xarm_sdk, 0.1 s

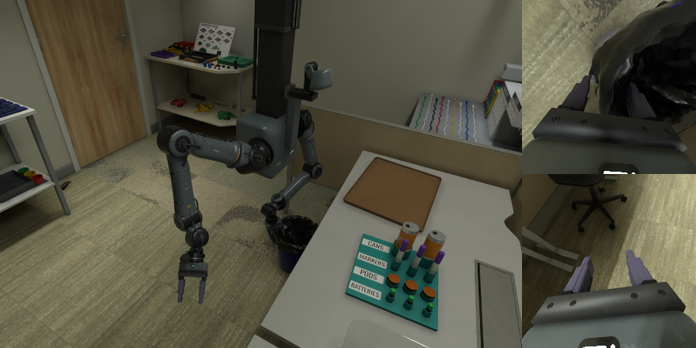R 104 -707 624, 37 -67 -65, -87 -49 0, 60. L 61 61 262, 23 21 -95, 71 63 31, 65. Base. Camera 607 -1161 1581, -40 73 -56, 86 51 4
right.set_servo_cartesian([103.9, -707.4, 623.5, 180.0, -49.8, -60.8])
right.set_gripper_position(539)
left.set_servo_cartesian([61.3, 60.9, 262.1, 161.9, 0.0, 131.8])
left.set_gripper_position(587)
base.move(0.0, 0.0, 0.0)

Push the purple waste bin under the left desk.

right.set_servo_cartesian([103.7, -707.9, 623.5, 179.9, -49.8, -60.8])
left.set_servo_cartesian([63.9, 62.4, 250.1, 162.1, 0.0, 131.7])
